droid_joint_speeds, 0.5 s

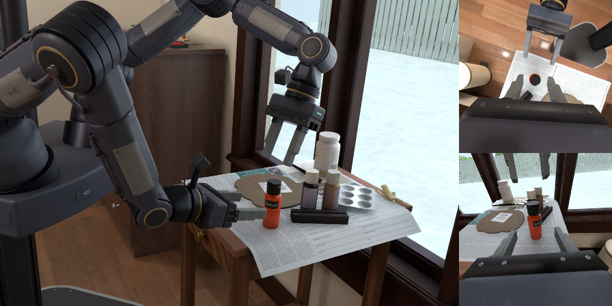R joints 13 61 8 116 126 54 -16, 511 -15 68, 62 75 -24, 77 -63 0, 75. L joints -7 53 9 63 -3 75 76, 554 40 162, -21 -36 -91, -87 50 0, 47. Torso joints 438. Camera 701 -828 484, -26 90 -34, 95 29 5

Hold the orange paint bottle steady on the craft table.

[-0.06, 0.06, 0.02, -0.09, 0.06, -0.04, 0.00, 0.41, 0.01, 0.02, 0.00, -0.01, -0.01, 0.01, -0.03, 0.57, 0.000]
